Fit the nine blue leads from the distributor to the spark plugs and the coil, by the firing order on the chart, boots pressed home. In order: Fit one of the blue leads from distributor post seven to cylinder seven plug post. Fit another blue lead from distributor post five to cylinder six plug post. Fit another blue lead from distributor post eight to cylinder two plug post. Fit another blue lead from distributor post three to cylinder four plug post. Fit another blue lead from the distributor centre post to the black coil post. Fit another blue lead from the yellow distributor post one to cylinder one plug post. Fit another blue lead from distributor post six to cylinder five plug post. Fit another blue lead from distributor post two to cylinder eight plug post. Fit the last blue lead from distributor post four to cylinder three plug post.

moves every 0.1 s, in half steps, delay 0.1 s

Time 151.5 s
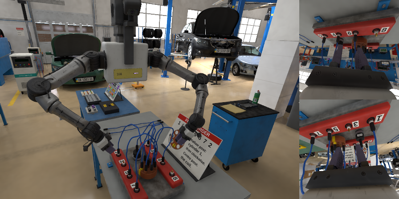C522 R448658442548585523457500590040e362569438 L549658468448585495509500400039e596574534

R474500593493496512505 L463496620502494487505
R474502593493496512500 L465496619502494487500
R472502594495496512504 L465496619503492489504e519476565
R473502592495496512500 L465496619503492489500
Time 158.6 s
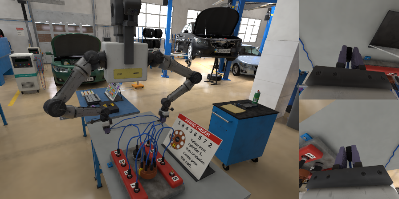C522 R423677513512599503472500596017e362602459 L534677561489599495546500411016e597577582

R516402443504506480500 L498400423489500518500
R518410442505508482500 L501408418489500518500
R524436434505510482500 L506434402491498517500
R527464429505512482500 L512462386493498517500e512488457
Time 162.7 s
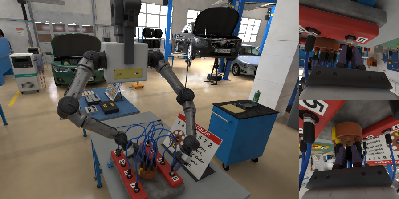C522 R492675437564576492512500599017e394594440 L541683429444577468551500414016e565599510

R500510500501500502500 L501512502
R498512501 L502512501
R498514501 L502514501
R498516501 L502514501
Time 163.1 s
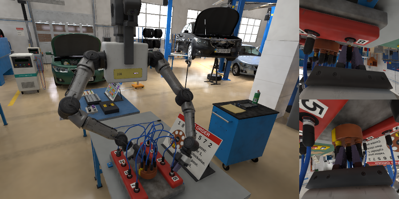C522 R492677437564576492512500599017e395595441 L541684429444576468550501414016e562600509

R498516501 L502516501499498498500
R498518501 L502520501
R498520501 L501522502
R498518501 L501516502
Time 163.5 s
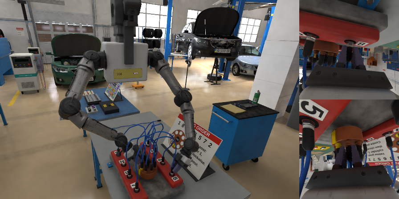C522 R492678437564576492512500599017e395596441 L541686429443575467551501414016e561601509

hold
hold
R498506501 L502508501
R498500501 L500500500
R500498500 L500498500
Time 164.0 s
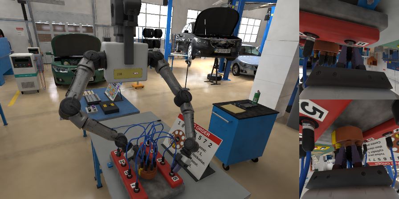C522 R492678437564576492512500599017e395596441 L541686429443575467551500414016e561602509

hold
hold
R498498501500500500510 L502498499500500500510
R498498501500500500506 L502498499500500500506
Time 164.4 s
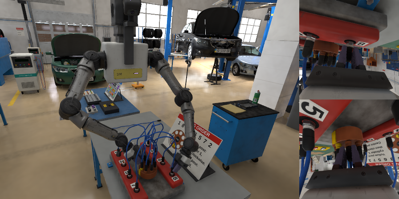C522 R492678437564577492512500599017e396596441 L541686429444576467551500414016e562601509

hold
hold
R498498499 L501498502
R484488501 L509486510
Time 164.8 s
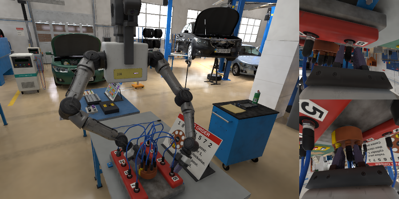C522 R492678437564577492512500599023e395595441 L541685429444576467551500414022e562601510

R466476504 L521472523
R447464505 L529454539e576460544
R431456508 L528438552e589446555
R411454510 L519428570
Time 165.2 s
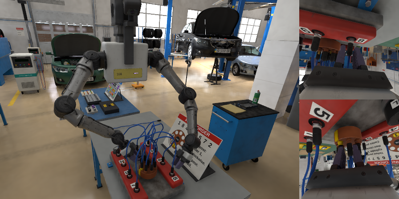C522 R483672438564577492512500599023e383591440 L545678435445577467551500414022e577593518

R396458514 L507426588
R386462517e394450517 L495430602
R385468520501498502504e400446522 L490436607502502499504
R395476532500494508500e418446518 L483448611503504497500
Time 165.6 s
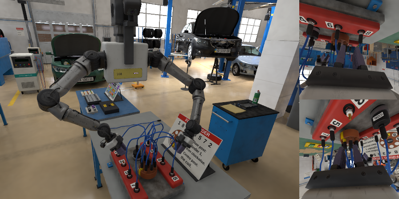C522 R461663441563577492512500599023e361581444 L547663454445577467551500414022e594579535

R407486546502490514510 L479462617504504493511
R430494565502484522500 L473482621509504487500e532446551
R446502577501480531513 L468496622512504484508
R456504582500478535500 L465504621511506482500
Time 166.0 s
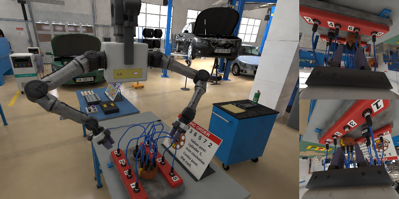C522 R445660450556583497506500600033e353574446 L543656475449581470550499413033e600570545

R457506588501478537507 L464508625511506482507
R458506590498476536500 L466510623511506480500
R459506587496476537507e530516487 L467508619511506480507
R459508587494476537500e540526486 L467508620511506480500
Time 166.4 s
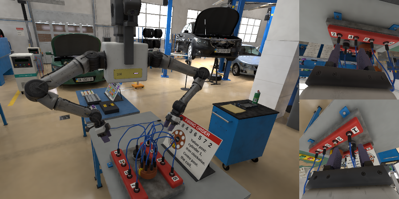C522 R435661470530595503488500599051e356574444 L535658504462590480546499411051e602570560

R461508587494478535505 L467508620511506480505
R462514591493480533500e536562510 L470514622511504480500
R463524592493482531500e540578521 L476522622511504480500
R468540595492486528500 L490534620511504480500
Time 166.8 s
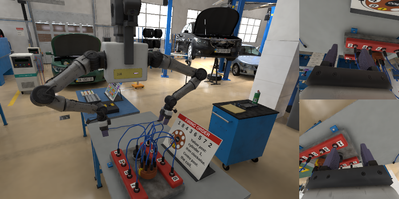C522 R426663489506600502473500596059e364586445 L528660530475596488543500410059e601574571

R471554598492488523500e545598547 L501544616509504481500
R474564602492492521500e535604567 L507552615509504481500
R470566603492494521500 L510554616510502478500
R470560603492494521500 L510550616512502476500
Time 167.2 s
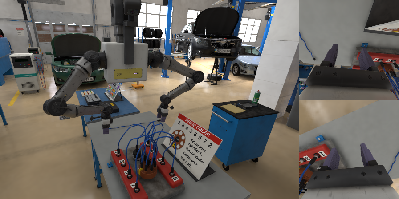C522 R420675510488599496465500594059e372607457 L529670555489599495540500409059e598578579

R468556603492494521500 L510544618511502474500e480534523
R465550606492496521500 L509538621514502471500
R461544608492496523500e537566589 L508532623515502466500
R459540608490496524500e535560596 L504528624516502464500
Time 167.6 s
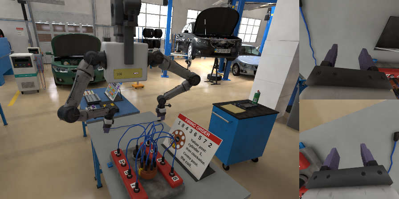C522 R413686532473596489462500592059e381623475 L531679580509599504539500408059e592587584

R459540608490496524500e531554603 L504528624516502464500
R460540610490496524500e526546609 L506528624516504464500
R461540608490496524500e526536613 L505528622516504462500
R462536603488496524500e526528615 L503530616516502462500
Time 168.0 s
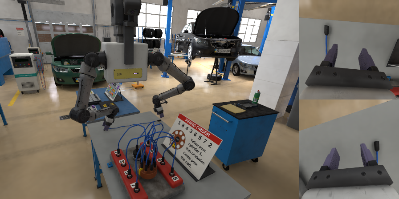C522 R406694552459589482459500591059e386631492 L532684603532594513538500407059e585596588

R465528594488498524500e526520609 L502532604516500462500
R478514567489498526500 L501534573514500464500
R491500538489500526500 L500534542515500466500
R498492515488500524500 L498532513512500471500
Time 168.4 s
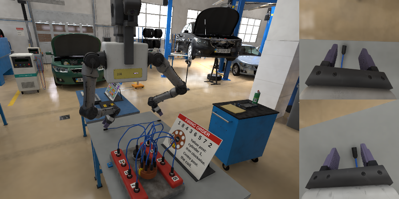C522 R399700571444578474457500590059e391635514 L533691625556580521536499407059e572609593

R501490504490500522500 L496526501510500476500
R501490502493500517500 L498520499507500483500
R502492501495500510500 L500516500507500488500
R501496502497500505500
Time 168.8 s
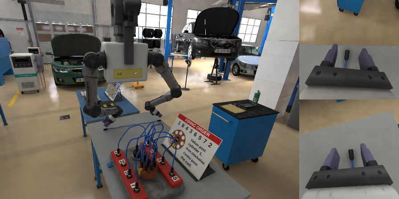C522 R399698574432566468457500590059e395636522 L533697627570566527536500407059e561617594

R500498500499500502500 L498502501
hold
hold
hold
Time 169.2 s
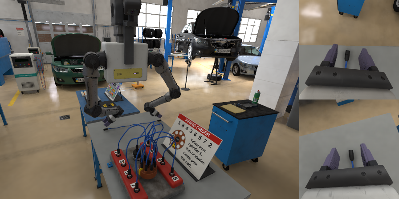C522 R399697574431564467457500590059e395636523 L532697627571564527536500407059e560617594

R500512500500500500468 L499514498500498500468
R499526498 L499526498
R499538498 L499538498
R501544498 L500544500
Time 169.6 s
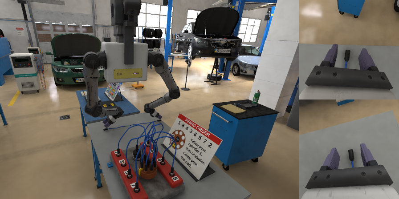C522 R399701573430564467457500590059e396636523 L532701627571564528537500407059e559618593

R502542499 L500542500
R500536500 L498536501
R500528500 L498528501
R500518500 L500518500
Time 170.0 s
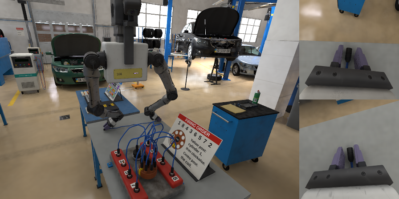C522 R399710573430564467457500590027e399636528 L532710627571564528537500407027e553622593

R500510500 L500510500
Le498504492
R502504499500500500473 L499504498500500500473
hold
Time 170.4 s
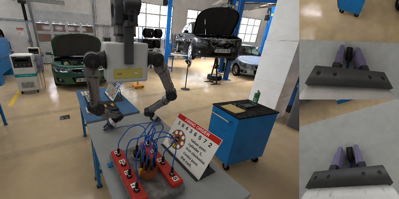C522 R399711573430563467457500590027e400635528 L532711627572564528537500407027e552623592

hold
R502504499501500498500
hold
hold
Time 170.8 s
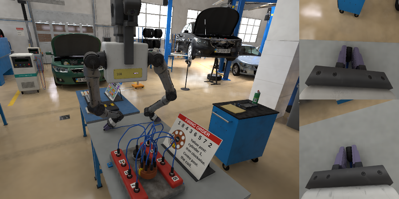C522 R399711573430564467457500590017e400636528 L532711627572564528537500407017e552623592

R499504498
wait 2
R499496502504500493500 L499498502496500507500
R498488509508500485500 L495488506493500517500
R498476513510500478500 L491476511490500524500
